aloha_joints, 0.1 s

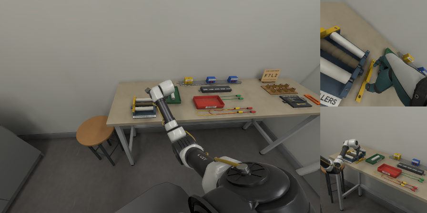R joints 35 13 83 -2 -81 21, 600 -363 889, 0 0 -100, 91 -42 0, 40, tips 15 9 124, 15 85 125, 6 43 71, -10 41 62, -22 39 56. Torso joints 335. Base. Head -30 42. Camera 86 -46 1440, 61 -37 -70, -50 -87 2
[0.612, 0.225, 1.445, -0.033, -1.416, 0.369, 0.41, 0.015, 0.009, 0.124, 0.015, 0.085, 0.125, 0.006, 0.043, 0.071, -0.010, 0.041, 0.062, -0.022, 0.039, 0.056, 0.335, 0.000, 0.000, 0.000, -0.522, 0.734]

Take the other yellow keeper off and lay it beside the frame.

[0.656, 0.220, 1.479, -0.038, -1.495, 0.357, 0.42, 0.015, 0.009, 0.124, 0.016, 0.084, 0.125, 0.006, 0.043, 0.073, -0.011, 0.041, 0.063, -0.022, 0.039, 0.058, 0.336, 0.000, 0.000, 0.000, -0.522, 0.734]
